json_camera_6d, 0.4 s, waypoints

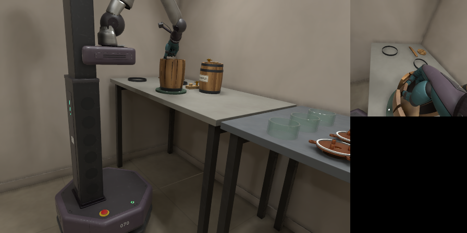R -64 -357 1393, -40 86 32, 8 -31 95, 8, tips 15 31 124, 16 62 125, 6 45 63, -11 43 56, -22 42 51. Base. Camera 1073, 6 -95 -29
{"arm": {"position": [-0.064, -0.357, 1.393], "rotation": [-0.912, -0.407, -0.056, 0.081, -0.311, 0.947], "gripper": 0.008, "thumb": [0.015, 0.031, 0.124], "index": [0.016, 0.062, 0.125], "middle": [0.006, 0.045, 0.063], "ring": [-0.011, 0.043, 0.056], "little": [-0.022, 0.042, 0.051]}, "base": [0.000, 0.000, 0.000]}

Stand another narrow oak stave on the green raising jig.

{"arm": {"position": [-0.057, -0.394, 1.381], "rotation": [-0.912, -0.407, -0.056, 0.080, -0.311, 0.947], "gripper": 0.025, "thumb": [0.015, 0.018, 0.124], "index": [0.015, 0.076, 0.125], "middle": [0.006, 0.044, 0.066], "ring": [-0.010, 0.041, 0.058], "little": [-0.022, 0.041, 0.053]}, "base": [0.000, 0.000, 0.000]}
